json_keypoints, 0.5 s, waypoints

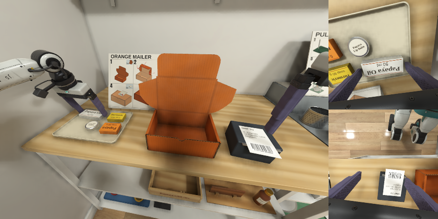R 422 -237 162, 0 0 -100, 0 100 0, 128. L 475 503 31, 26 3 -96, -10 100 0, 128. Base. Head 17 34. Camera 155 26 352, 79 24 -57, 29 -96 0
{"right": {"points": [421.7, -237.3, 281.5, 421.6, -311.0, 161.3, 422.0, -163.0, 161.7]}, "left": {"points": [443.5, 499.7, 146.4, 468.3, 576.5, 30.9, 482.4, 429.2, 30.7]}, "base": [0.0, 0.0, 0.000], "head": [0.299, 0.601]}

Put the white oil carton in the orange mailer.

{"right": {"points": [421.6, -237.4, 281.5, 421.5, -311.1, 161.3, 421.9, -163.1, 161.8]}, "left": {"points": [443.2, 499.1, 142.6, 470.0, 564.5, 27.4, 481.9, 440.7, 27.0]}}
